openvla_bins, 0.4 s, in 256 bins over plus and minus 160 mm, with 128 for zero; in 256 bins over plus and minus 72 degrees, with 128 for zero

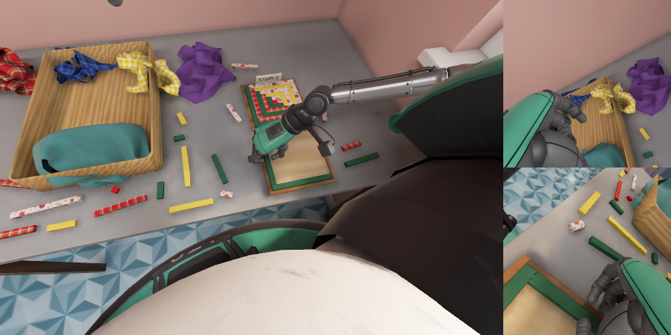R 44 -22 602, -1 41 91, -96 25 -12, 9, tips 18 30 107, 18 65 108, 6 43 74, -10 40 66, -22 39 59. L -166 -221 234, -3 43 90, 46 81 -37, 59, tips 15 6 124, 15 -92 125, 6 -43 74, -10 -40 66, -22 -39 60. Base. Head -27 61. Camera 548, 3 -43 -90

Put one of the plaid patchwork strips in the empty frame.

167 95 95 127 130 133 26 128 128 128 128 128 128 128 128 128 128 128 128 128 128 128 128 128 128 128 128 128 107 128 125 127 129 139 116 128 128 128 128 128 128 128 128 128 128 128 128 128 128
